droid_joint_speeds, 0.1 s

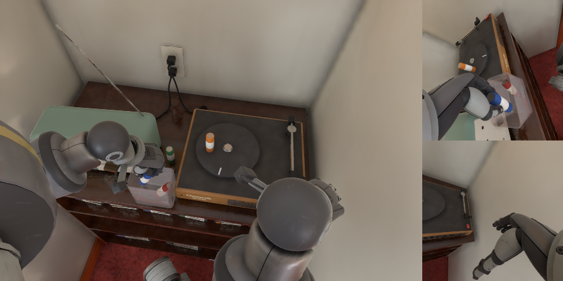R joints 14 -16 -35 123 -28 -107 19, 430 37 292, 0 0 -100, 100 0 0, 81, tips 13 -10 103, 18 89 104, 3 90 105, -11 90 102, -24 88 86. L joints -34 31 16 135 26 -80 -7, 269 339 138, -24 26 -94, -93 22 29, 15, tips 14 -24 105, 18 -54 106, 3 -49 105, -11 -45 102, -23 -48 92. Torso joints 331. Camera 204 1 741, 35 44 -83, 81 -59 2

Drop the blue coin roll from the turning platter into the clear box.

[0.00, 0.00, 0.01, 0.00, 0.00, 0.00, 0.00, 0.00, 0.000, 0.000, 0.000, 0.000, 0.000, 0.000, 0.000, 0.000, 0.000, 0.000, 0.000, 0.000, 0.000, 0.000, 0.000, 0.01, 0.00, 0.00, 0.00, 0.00, 0.00, 0.00, 0.82, 0.000, 0.000, 0.000, 0.001, -0.009, 0.001, 0.000, -0.017, 0.002, 0.000, 0.000, 0.000, 0.001, -0.010, 0.000, 0.000]
